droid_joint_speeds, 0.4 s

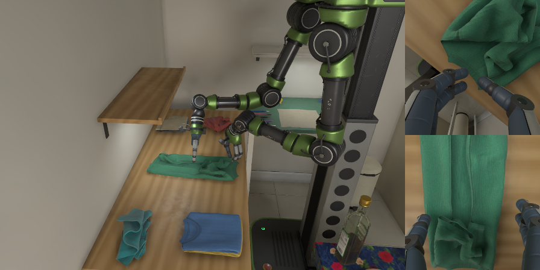R joints -15 14 80 38 -82 97, 552 -29 85, 10 0 -99, 8 -100 0, 126, tips 0 -74 146, 12 72 147, -12 73 147. L joints -34 -14 111 13 -58 161, 367 5 83, 0 0 -100, 64 -77 0, 14, tips 0 16 145, 12 -15 147, -12 -15 146. Torso joints 736. Base. Camera 395 1179 891, 8 -86 -51, -100 -9 -1

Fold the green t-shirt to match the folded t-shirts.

[0.11, -0.36, 0.52, -0.10, 0.14, 0.45, 0.00, 0.000, 0.000, 0.000, 0.000, 0.000, 0.000, 0.000, 0.000, 0.000, 0.08, -0.07, 0.14, -0.03, -0.06, 0.06, 0.89, 0.000, 0.000, 0.000, 0.000, 0.000, 0.000, 0.000, 0.000, 0.000, 0.000, 0.000, 0.000, 0.000]
